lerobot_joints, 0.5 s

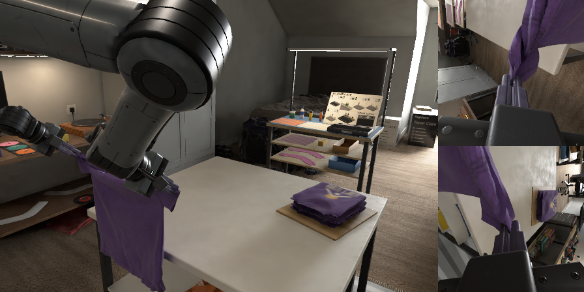R joints 70 66 -124 128 21 -59 -5, 450 -257 255, 76 0 -65, 65 0 76, 4. L joints 60 57 -114 127 29 -68 -14, 450 198 255, 77 0 -64, -64 0 -77, 3. Torso joints 608. Base. Camera -48 -773 577, 77 57 -29, 60 -80 1
{"right_j1.pos": 70.1, "right_j2.pos": 65.8, "right_j3.pos": -123.7, "right_j4.pos": 128.1, "right_j5.pos": 21.3, "right_j6.pos": -59.3, "right_j7.pos": -5.0, "right_grip.pos": 4, "left_j1.pos": 60.3, "left_j2.pos": 56.5, "left_j3.pos": -114.4, "left_j4.pos": 127.2, "left_j5.pos": 28.6, "left_j6.pos": -68.1, "left_j7.pos": -13.5, "left_grip.pos": 4, "t1.pos": 607.6, "forward.pos": 0.0, "left.pos": 0.0, "turn_left.pos": 0.0}

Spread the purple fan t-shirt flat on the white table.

{"right_j1.pos": 70.6, "right_j2.pos": 66.3, "right_j3.pos": -123.4, "right_j4.pos": 128.8, "right_j5.pos": 20.7, "right_j6.pos": -59.5, "right_j7.pos": -5.0, "right_grip.pos": 0, "left_j1.pos": 60.0, "left_j2.pos": 57.0, "left_j3.pos": -113.5, "left_j4.pos": 127.9, "left_j5.pos": 28.1, "left_j6.pos": -68.5, "left_j7.pos": -13.7, "left_grip.pos": 0, "t1.pos": 558.1, "forward.pos": 0.0, "left.pos": 0.0, "turn_left.pos": 0.0}
